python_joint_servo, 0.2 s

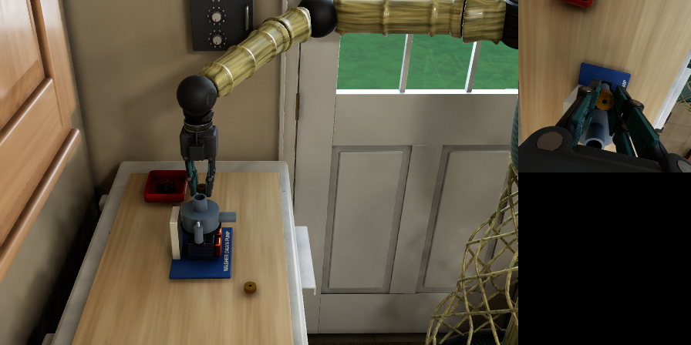R joints 81 45 90 82 -94 -82 -31, 860 -270 1013, 0 0 -100, -92 39 0, 23. Torso joints 803. Base. Camera 1138 869 1738, -30 -81 -51, -94 35 0
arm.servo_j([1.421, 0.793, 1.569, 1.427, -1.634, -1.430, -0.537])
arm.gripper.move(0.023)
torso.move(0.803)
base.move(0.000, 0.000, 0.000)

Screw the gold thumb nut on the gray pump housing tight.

arm.servo_j([1.421, 0.793, 1.569, 1.428, -1.635, -1.430, -0.090])
arm.gripper.move(0.018)
